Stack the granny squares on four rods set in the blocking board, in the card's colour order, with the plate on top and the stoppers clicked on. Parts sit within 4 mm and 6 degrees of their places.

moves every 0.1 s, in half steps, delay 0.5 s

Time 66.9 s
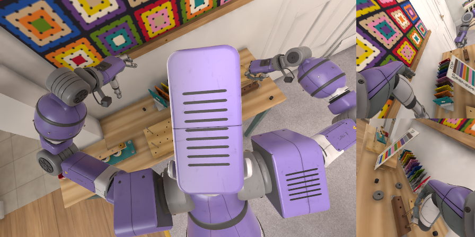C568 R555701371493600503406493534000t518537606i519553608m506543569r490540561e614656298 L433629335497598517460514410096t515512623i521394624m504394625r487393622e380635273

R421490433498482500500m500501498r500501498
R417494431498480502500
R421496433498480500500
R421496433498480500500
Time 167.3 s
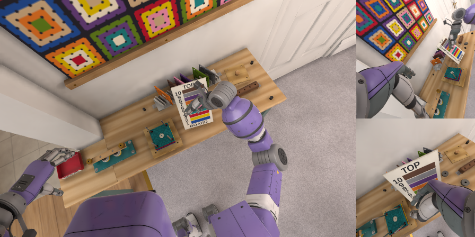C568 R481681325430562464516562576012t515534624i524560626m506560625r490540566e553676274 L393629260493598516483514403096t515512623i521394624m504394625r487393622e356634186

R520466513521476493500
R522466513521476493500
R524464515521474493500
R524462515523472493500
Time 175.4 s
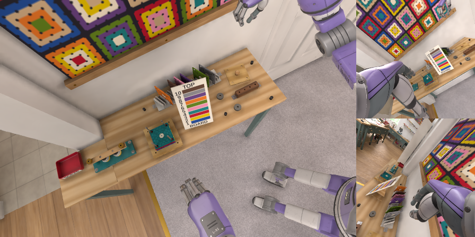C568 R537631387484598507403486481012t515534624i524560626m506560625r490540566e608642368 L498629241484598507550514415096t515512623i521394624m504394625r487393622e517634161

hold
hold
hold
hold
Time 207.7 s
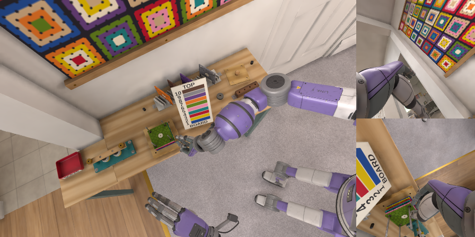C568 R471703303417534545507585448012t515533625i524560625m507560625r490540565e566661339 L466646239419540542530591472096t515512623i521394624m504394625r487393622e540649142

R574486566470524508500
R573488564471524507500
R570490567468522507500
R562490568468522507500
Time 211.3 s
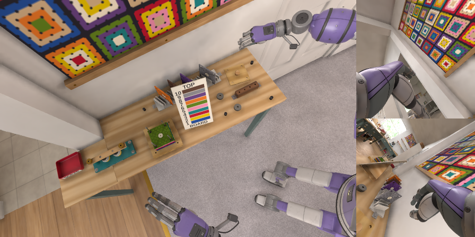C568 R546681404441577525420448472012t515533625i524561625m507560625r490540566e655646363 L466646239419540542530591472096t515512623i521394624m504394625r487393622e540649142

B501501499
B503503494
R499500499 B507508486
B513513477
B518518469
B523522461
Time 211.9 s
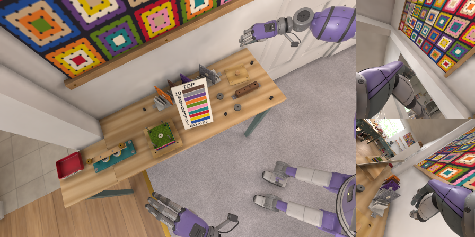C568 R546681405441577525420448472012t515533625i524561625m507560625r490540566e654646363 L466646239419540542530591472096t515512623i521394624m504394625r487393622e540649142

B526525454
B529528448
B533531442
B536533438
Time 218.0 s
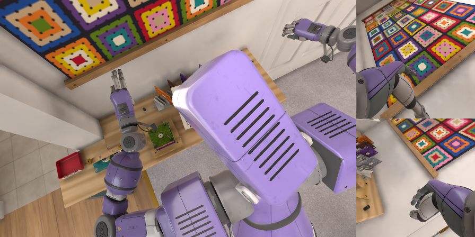C568 R593681410473577558421448533012t515533625i524561625m507560625r490540566e646646306 L423646340467540585504591458096t515512623i524395624m506394625r490460566e421671219

hold
hold
L501504501497502500500t500496501i500507501m500504500
L504510507492506500500t500491501i500512501m500509500
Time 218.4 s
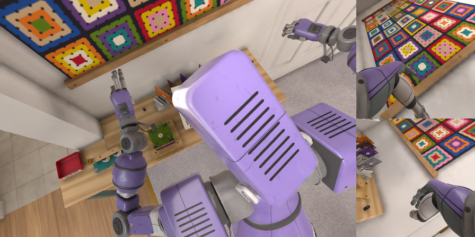C568 R593681410473577558421448533012t515533625i524561625m507560625r490540566e646646306 L423646340467540585504591459096t515512623i524395624m506394625r490460566e428683223

L510518512486512500500t500489501i500514500m500512500
L513524518480518501500t500487500i500512500m500512500
L515530519476522499500t500488500i500512500m500512500
L515534522473524499500t500487500i500513500m500512500
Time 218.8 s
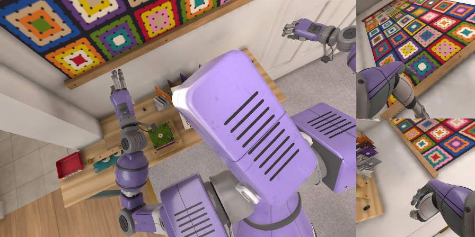C568 R593681410473577558421448533012t515533625i524561625m507560625r490540566e646646306 L423646340468541585503591458096t515511623i524397625m506395625r490460566e429683223

L515534522473522499500t500486500i500512500m500512500
L515530519475522501500t500488500i500512500m500512500
L513530518476520502500t500490500i500512500m500512500
L513530518477520501500t500491500i500512500m500512500
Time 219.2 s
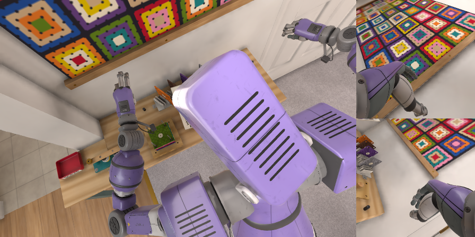C568 R592681410473577558421448533012t515533625i524561625m507560625r490540566e646646306 L427652344479554581496583444065t515494624i524416625m506412625r490460566e421672221

L513532521476522499500t500491500i500505500m500512500
L515534522473524499500t500490500i500506500m500511500
L518536525470524500500t500491500m500505500
L519536526470524500500t500496500m500503500
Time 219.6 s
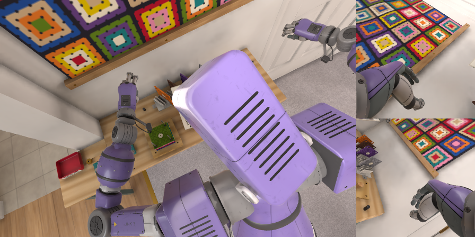C568 R593681410473577558421448533012t515533625i524561625m507560625r490540566e646646306 L430659347489567574487573432038t515481624i524430625m506425625r490460566e414657224

L521534525472524501500t500501500
L519534523473524499500t500496499i499503499m500504499r500500499
L518530522476520499500t500498500i499500500m500501500r501500500
L516528521477518501500t500496499i500502499m500502499r500500499
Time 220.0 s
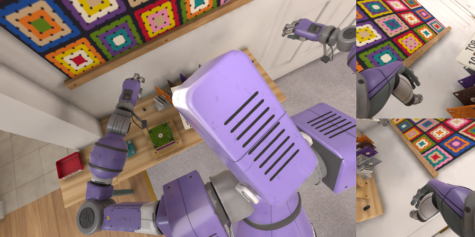C568 R592681410473577558421448533012t515533625i524561625m507560625r490540566e646646306 L433667352500580561476559423016t515470625i524438626m506438626r490460566e411650232

L516530521477520501500t499500500i500499500m500499500r500500501
L516532521477520501500
L516532521477520501500t500501501
L515530519480518501500
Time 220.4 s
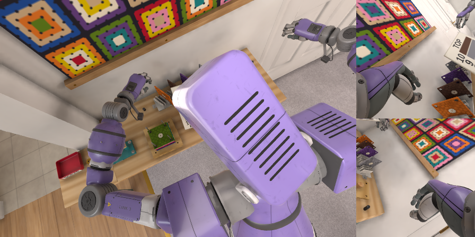C568 R592681410473577558421448533012t515533625i524561625m507560625r490540566e646646306 L438675356509591541461541418011t515467624i523441625m506441625r490460566e412650244

L513528518483516501500
L512532517483514501500
L512540517480514501500
L512548517480514501500
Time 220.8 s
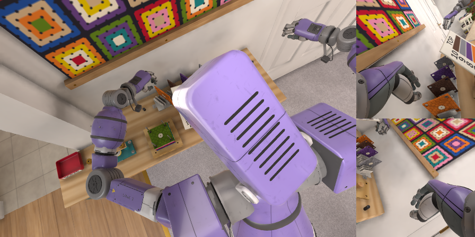C568 R592681410473577558421448533012t515533625i524561625m507560625r490540566e646646306 L441682360514596524449528419011t515467624i523440625m506440625r490460566e415652256

L507550512489510500500
L503544506496504502500
L500526500
hold
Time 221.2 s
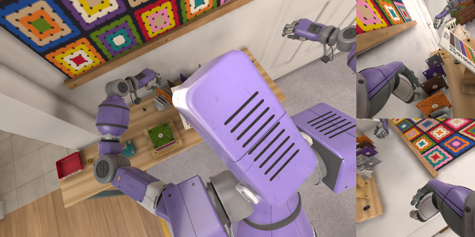C568 R592681410473577558421448533012t515533625i524561625m507560625r490540566e646646306 L444689363516598509440517422011t515467625i523440625m506440625r490460567e419654267

hold
hold
hold
L497514497
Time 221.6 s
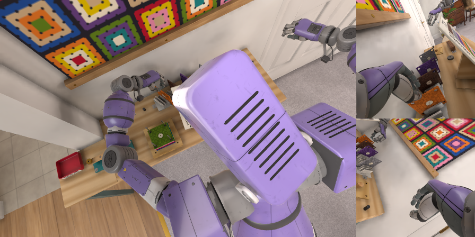C568 R592681410473577558421448533012t515533625i524561625m507560625r490540566e646646306 L445697364515599505437514424011t515467625i523440625m506440625r490460567e423656272

L494528495
L496534496
L497528497
L501518499
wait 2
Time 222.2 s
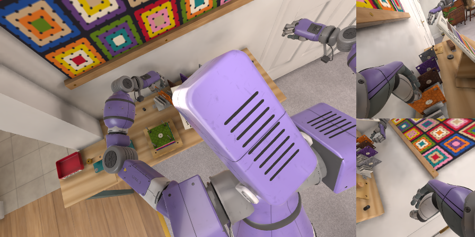C568 R593681410473577558421448533012t515533625i524561625m507560625r490540566e646646306 L444700364515599505437513423011t515467625i523440625m506440625r490460567e423658272

L500500500
Lt500496499i500501500m500502500
Lt500494499i500504500m500504500
Lt500494500m500504500
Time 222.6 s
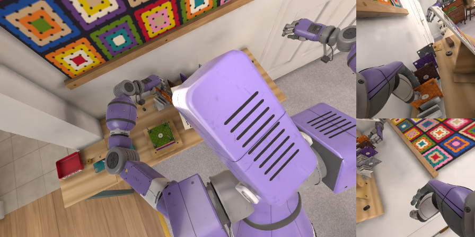C568 R592681410473577558421448533012t515533625i524561625m507560625r490540566e646646306 L444704363515599505437514423011t515467625i523440625m506440625r490460567e423659271

Li500504500m500505500
Lt500499500i501500500m500501500
Lt501494497i500502499m500502498r500500498
Lt501488495i499504498m500504497r500500497
Lt501486495i498506498m500506497r500500497
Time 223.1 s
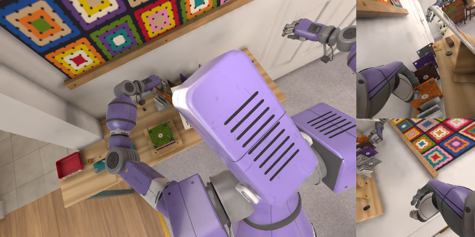C568 R593681410473577558421448533012t515533625i524561625m507560625r490540566e646646306 L444704363515599505437514423005t515463625i523443625m506443625r490460567e423659271

L500496500r500500497
L500482500i499506498r500500497e493486499
L500460500m499507497r500500497
L500438500r500500497
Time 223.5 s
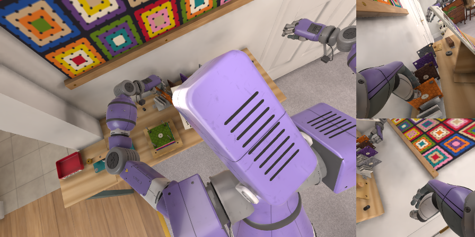C568 R592681410473577558421448533012t515533625i524561625m507560625r490540566e646646306 L444704363515599505437513423003t515461624i524443625m506443625r490460564e423659271

L500422497499498499500
L499432483491494495500m500506497r500499497
L496450466483488489500
L496468452475484485500
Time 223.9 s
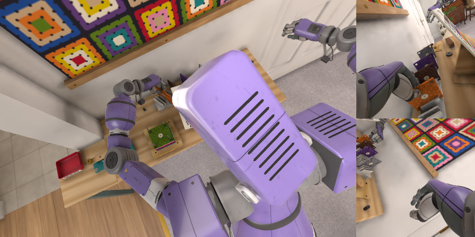C568 R593681410473577558421448533012t515533625i524561625m507560625r490540566e646646306 L444700363515599505437513423002t515461624i523443625m506444625r490460561e422657271

L497476445473482483500r500499498
L500484442471482481500
L500488442470480483500e483488462
L504492446470480483500e485486464
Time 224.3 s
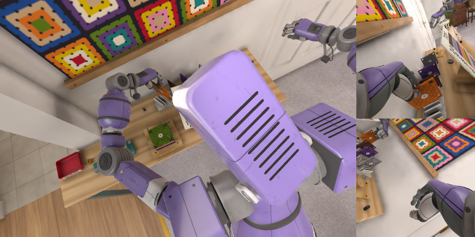C568 R593681410473577558421448533012t515533625i524561625m507560625r490540566e646646306 L444686360519598500441511420002t515461624i523443625m506444625r490459558e420651269

L510492452472480480500
L518496457474478478500
L524496462477476481500
L527498468477474481500
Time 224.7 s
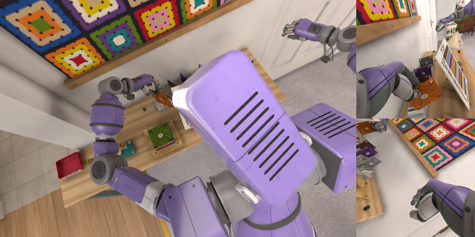C568 R592681410473577558421448533012t515533625i524561625m507560625r490540566e646646306 L444682347532593483454500411002t515461624i523443625m506444625r490458556e416649262

L527500471477474481500
L525502471477474481500
L519500471477474481500
L513502471477472481500
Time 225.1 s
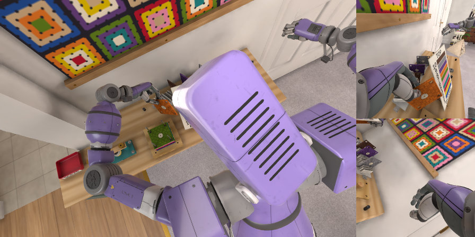C568 R592681410473577558421448533012t515533625i524561625m507560625r490540566e646646306 L448680337548583473468488406002t515461624i523443625m506444625r490458556e413648254

L506502470478472482500
L502502469477472484500
L499504466477472484500
L498504468477474484500
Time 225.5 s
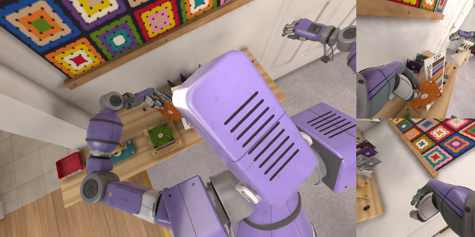C568 R593681410473577558421448533012t515533625i524561625m507560625r490540566e646646306 L454680331565571471484475404002t515461624i523443625m506444625r490458556e412648248

L495504470477474484500
L492502473477472484500
L489502473478472485500
L486502474477472487500
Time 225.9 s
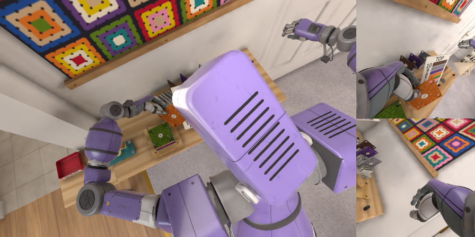C568 R593681410473577558421448533012t515533625i524561625m507560625r490540566e646646306 L455680324578557476500461408002t515461624i523443625m506444625r490458556e411647239

L482502475477472487500
L479502475475472485500
L478502477477472484500
L477504478478472485500
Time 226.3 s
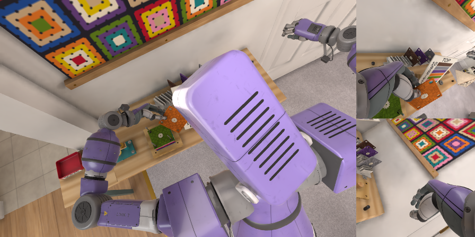C568 R592681410473577558421448533012t515533625i524561625m507560625r490540566e646646306 L454680318589543485514443419002t515461624i523443625m506444625r490458556e410645230

L475504480477472487500
L477506481475474485500
L475506482475474485500
L475506482475474485500
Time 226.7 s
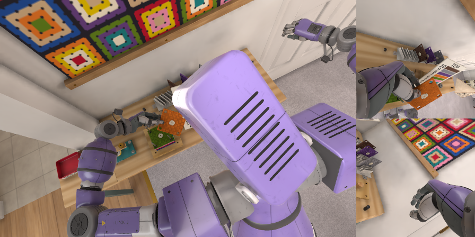C568 R593681410473577558421448533012t515533625i524561625m507560625r490540566e646646306 L450680313595531499522428434002t515461624i523443625m506444625r490458556e411642223

L474506481475474485500
L474508481474474484500
L475508482474476484500
L477508484473476485500
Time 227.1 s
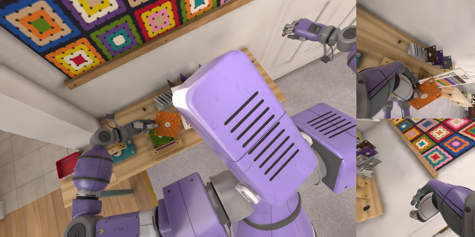C568 R593681410473577558421448533012t515533625i524561625m507560625r490540566e646646306 L445681310597523511525417450002t515461624i523443625m506444625r490458556e412640217

L477508484474476487500
L478510485475476485500
L478512485474476484500i499507497m500505498r500499500
L481518488477480484500
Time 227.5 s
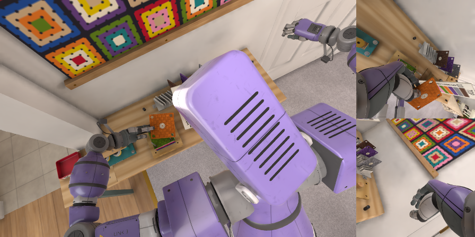C568 R593681410473577558421448533012t515533625i524561625m507560625r490540566e646646306 L440682307595515526523407472002t515461624i523443625m506444625r490458556e413638213

L484524491483486486500
L490532493488490492500
L496536496493494496500
L499526499
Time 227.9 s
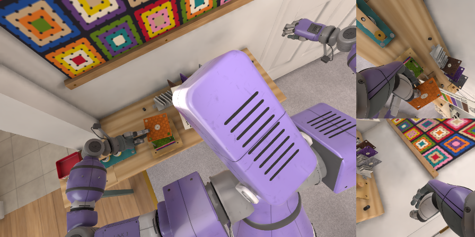C568 R593681410473577558421448533012t515533625i524561625m507560625r490540566e646646306 L434684304590511542514401496002t515461624i524444625m506444625r490457556e413637211

hold
hold
hold
hold
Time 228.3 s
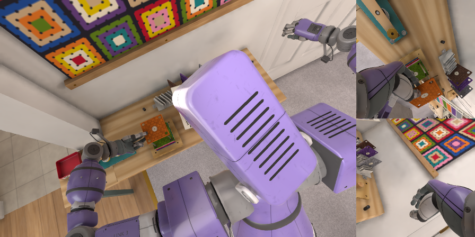C568 R592681410473577558421448533012t515533625i524561625m507560625r490540566e646646306 L432690303588509547508400504002t515461624i524444625m506444625r490457556e413638212

L500512500501502499500
L497526500501502496500
L497530500
L499526499
L500522500499502501500
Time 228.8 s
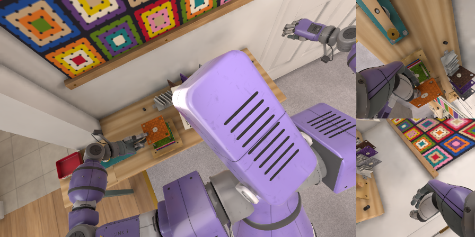C568 R593681410473577558421448533012t515533625i524561625m507560625r490540566e646646306 L432691303588509547508400505002t515461624i524444625m506444625r490457556e413638212

L501522501496500507500
L503524503493500516500
L504522501489500523500
L504518501491500524500
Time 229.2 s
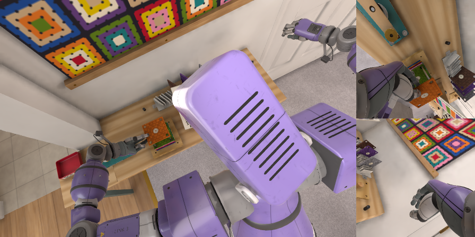C568 R592681410473577558421448533012t515533625i524561625m507560625r490540566e646646306 L432697303588507546506400504002t515461624i524444625m506444625r490457556e413641214

L503516500492500520500t502487495i499505498
L503514500493500516500
L501508501496500510500
hold
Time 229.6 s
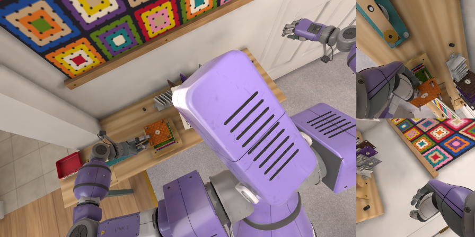C568 R592681410473577558421448533012t515533625i524561625m507560625r490540566e646646306 L432702303587518545516402509002t515461624i524444625m506444625r490457556e412641215

hold
hold
hold
hold
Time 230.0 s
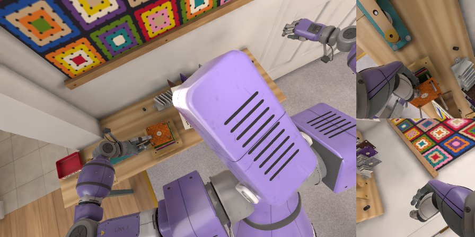C568 R592681410473577558421448533012t515533625i524561625m507560625r490540566e646646306 L433706303584531544528405513002t516461624i524443625m506444625r490457556e412641215

Lt501494498i499503499m500503499
Lt499500500i500501500m500501500
Lt500501500i500499500m500499500
Lt500501500i500498500m500498500
Lt500501500i500497500m500497500
hold
Li500499500
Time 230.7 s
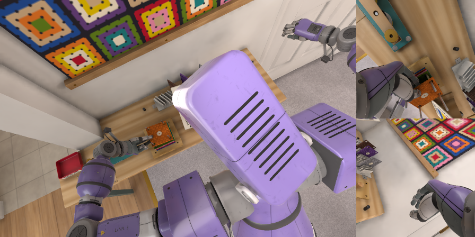C568 R593681410473577558421448533012t515533625i524561625m507560625r490540566e646646306 L433706303584531544528405513004t516462624i524443625m507444625r490457556e412641215

Li500501500
hold
Lt500501500
Lr500501501
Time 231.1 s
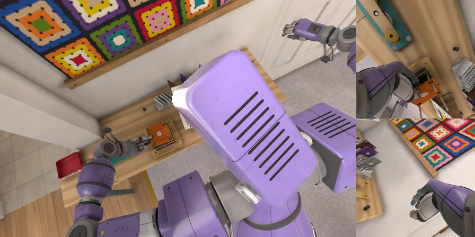C568 R593681410473577558421448533012t515533625i524561625m507560625r490540566e646646306 L433706303584531544528405513008t515464624i524440625m507440625r490457556e412641215

hold
Lr500500501
R493502496501498499500 L494500497
R480508489504492498500e497520497 L483498492
R470512483507490498500e497532492 L477498489
R465512481510488498500e495536490 L483500492
R465514481508488497500e494532495 L486500495
R467512483508488497500e494528495 L486498495t500501500r500501501
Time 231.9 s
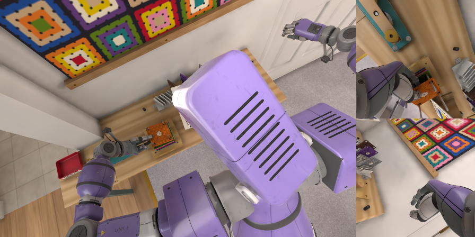C568 R592681410473577558421448533012t515533625i524561625m507560625r490540566e646646306 L433706303584531544528405513009t515465624i524441625m507440625r490457557e412641215

R465514481508488497500e496522496 L486490495500502503500
R464512480510488498500e496518496 L489476495500504511500i500499500r500501504
R463514479511486497500 L492466500502510518500t500501500r500501505
R458514477511484497500 L492464509504516525500r500501506
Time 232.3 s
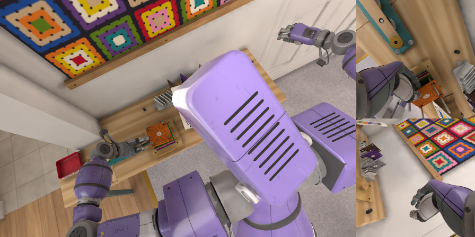C568 R586683406470574560418447523012t515533625i524561625m507560625r490540566e645653305 L429705301584531544528405513009t515465624i524441625m507440625r490457557e413640214

R445522471513480495500 L489470517504518528500r500501505
R429528461517476494500 L485474519502518530500m500499500
R416532455521472492500e480542503 L478478518504518531500
R415530456522470494500e476540508 L478482515505520530500r500500501
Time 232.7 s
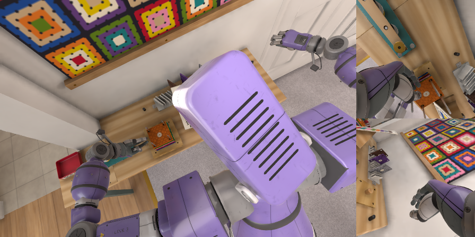C568 R578686402466570562416448512012t515533625i524561625m507560625r490540566e644657304 L426702300584535542533406512010t515466624i524441625m507440625r490458560e413638213

R414532455522470494500 L476482516505520530500
R412532453522468494500 L475480518505520532500
R415532453521470492500 L476484516505520532500e496494513
R414532455521470492500 L476482516504520531500
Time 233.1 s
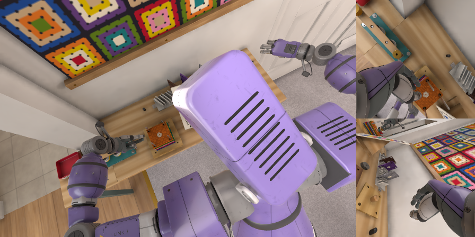C568 R563691394458564564413452490012t515533625i524561625m507560625r490540566e640665304 L422696303578554531556417503011t515466624i524440625m507440625r490460565e412638215

R414532455522470494500e462536520 L476482516505520530500
R412532453522468494500 L476484516504520531500
R414530455521468492500 L476484516505520532500
R412530456521470492500 L476482516505520532500
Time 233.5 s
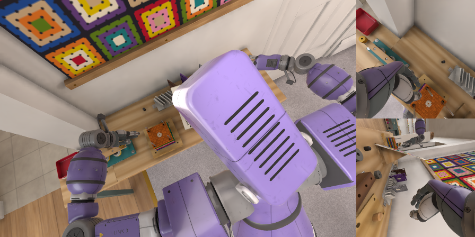C568 R546697386448556564415459466012t515533625i524561625m507560625r490540566e634675307 L417693306570568524571430492011t515466624i524440625m507439625r490460566e411638218

R412532456522470494500 L478484515507520531500
R409532456522470494500e440526526 L478484515507520531500
R410530465521472492500 L475484515505520532500
R412526477518474492500 L476486516504520531500
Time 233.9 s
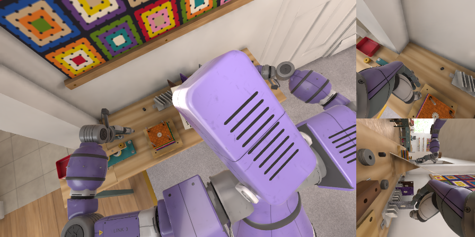C568 R527703376437549560424471442012t515533625i524561625m507560625r490540566e625683311 L412690309555582516583448479011t515466624i524440625m507439625r490460566e411638220

R426520494513482495500 L478486515504520531500
R448508512 L476484514505520532500
R471502517501498499500 L476484514505520532500
R488500510 L478486512507520531500
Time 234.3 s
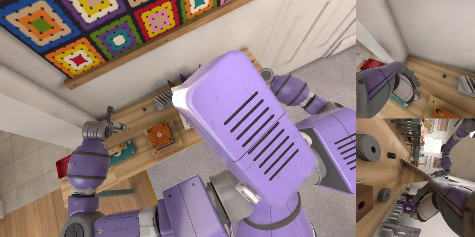C568 R507710366427543552437486423012t515533625i524561625m507560625r490540566e612689316 L406687312537592513588470464011t515466624i524440625m507439625r490460566e411638221

L479488513505520530500
L481490512504518528500
L485492510504514523500
L488494507503510514500
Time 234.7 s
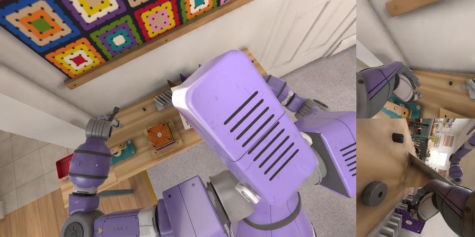C568 R493713366422542547446494416012t515533625i524561625m507560625r490540566e600691321 L399683316514598512586494449011t515466624i524440625m507439625r490460566e411638221

L493496504502506510500
hold
hold
R490500507500498500500
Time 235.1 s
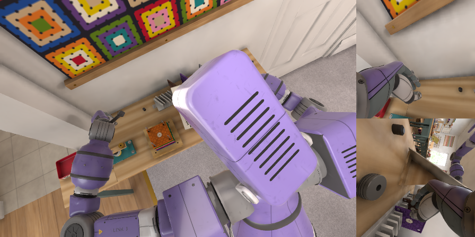C568 R492713367423542547446494416012t515533625i524561625m507560625r490540566e600691321 L395681318498599514578511439011t515466624i524440625m507439625r490460566e411638220

R479500513
R475500518500498500500
R479500516
R488500510
